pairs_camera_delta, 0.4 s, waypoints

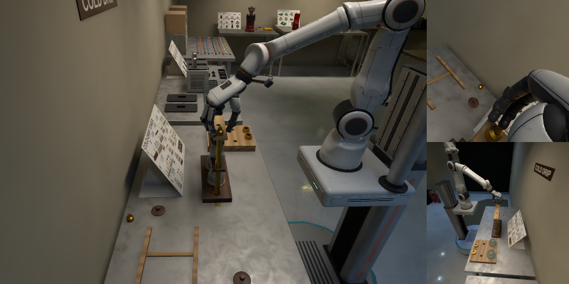R 31 -49 1005, -3 84 54, -95 14 -27, 37, tips 22 38 176, 34 95 178, 9 96 178, -14 57 94, -30 55 85. Base. Camera 840, 3 -85 -53

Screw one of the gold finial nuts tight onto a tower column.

position x=-1 y=+0 z=+0 rotation rx=+0.3 ry=-20.5 rz=-12.9 grip=-1 thumb thumb_x=+0 thumb_y=+0 thumb_z=+1 ring ring_x=+0 ring_y=+0 ring_z=+0 little little_x=+1 little_y=+0 little_z=+0 | base forward=+0 left=+0 turn_left=+0.0
